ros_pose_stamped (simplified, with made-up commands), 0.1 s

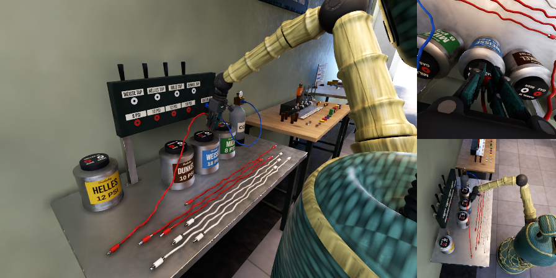R 818 -358 292, 28 3 -96, -11 99 0, 14. Base. Camera 81 315 638, 69 -61 -39, -66 -75 0
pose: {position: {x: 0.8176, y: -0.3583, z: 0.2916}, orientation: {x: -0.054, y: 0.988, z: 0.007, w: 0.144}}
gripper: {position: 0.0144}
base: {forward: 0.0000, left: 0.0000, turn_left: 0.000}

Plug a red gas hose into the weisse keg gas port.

pose: {position: {x: 0.8558, y: -0.3471, z: 0.2918}, orientation: {x: -0.049, y: 0.987, z: 0.017, w: 0.154}}
gripper: {position: 0.0000}
base: {forward: 0.0000, left: 0.0000, turn_left: -0.001}
